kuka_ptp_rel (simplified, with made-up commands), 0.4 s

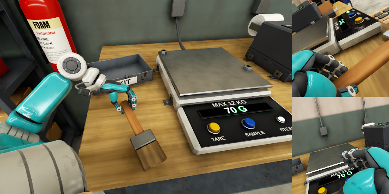R joints 33 47 -4 132 -89 53 -124, 312 -64 188, -11 94 -33, 95 19 23, 63, tips 10 -8 81, 14 69 82, 3 70 83, -8 70 80, -19 69 68. L joints -25 53 55 116 109 -82 -14, 243 274 63, -4 -49 -87, -91 38 -17, 17, tips 10 -17 82, 13 -44 83, 3 -44 83, -8 -43 81, -18 -43 72. Torso joints 299. Head 46 42. Camera 106 61 335, 51 53 -68, 72 -70 0

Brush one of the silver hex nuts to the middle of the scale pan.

R: PTP_REL {A1 0.06, A2 0.06, A3 0.07, A4 0.13, A5 0.00, A6 0.02, A7 0.17}
L: PTP_REL {A1 14.85, A2 6.71, A3 -19.78, A4 -7.32, A5 7.37, A6 18.43, A7 2.42}
L: GRIP(2.3)
L: SET_thumb({thumb_x 0.3, thumb_y -1.9, thumb_z -0.5})
L: SET_index({index_x 0.0, index_y 2.0, index_z -1.2})
L: SET_middle({middle_x -0.3, middle_y 1.2, middle_z -0.9})
